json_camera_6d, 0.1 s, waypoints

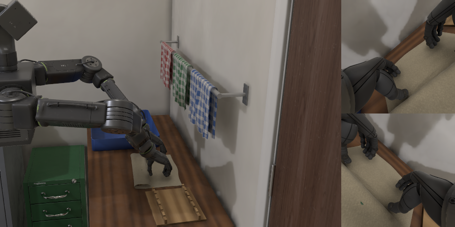R -50 233 1622, -9 90 43, 94 -6 32, 42, tips 13 12 104, 18 67 105, 3 67 105, -10 67 102, -23 69 92. L -68 188 1750, -4 98 20, -100 -2 -9, 42, tips 13 -12 104, 17 -67 105, 3 -67 105, -11 -68 102, -23 -69 92. Base. Camera 781, 2 -94 -33
{"right": {"position": [-0.050, 0.233, 1.622], "rotation": [-0.315, -0.435, 0.843, 0.945, -0.060, 0.322], "gripper": 0.042, "thumb": [0.013, 0.012, 0.104], "index": [0.018, 0.067, 0.105], "middle": [0.003, 0.067, 0.105], "ring": [-0.010, 0.067, 0.102], "little": [-0.023, 0.069, 0.092]}, "left": {"position": [-0.068, 0.188, 1.750], "rotation": [0.086, 0.204, -0.975, -0.995, -0.022, -0.093], "gripper": 0.042, "thumb": [0.013, -0.012, 0.104], "index": [0.017, -0.067, 0.105], "middle": [0.003, -0.067, 0.105], "ring": [-0.011, -0.068, 0.102], "little": [-0.023, -0.069, 0.092]}, "base": [0.000, 0.000, 0.000]}

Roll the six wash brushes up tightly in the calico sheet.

{"right": {"position": [-0.049, 0.239, 1.624], "rotation": [-0.315, -0.429, 0.846, 0.946, -0.072, 0.316], "gripper": 0.043, "thumb": [0.013, 0.012, 0.104], "index": [0.018, 0.067, 0.105], "middle": [0.003, 0.067, 0.105], "ring": [-0.010, 0.068, 0.102], "little": [-0.023, 0.069, 0.092]}, "left": {"position": [-0.067, 0.194, 1.752], "rotation": [0.087, 0.204, -0.975, -0.995, -0.021, -0.093], "gripper": 0.042, "thumb": [0.013, -0.012, 0.104], "index": [0.017, -0.067, 0.105], "middle": [0.003, -0.068, 0.105], "ring": [-0.011, -0.067, 0.102], "little": [-0.023, -0.069, 0.091]}, "base": [0.000, 0.000, 0.000]}
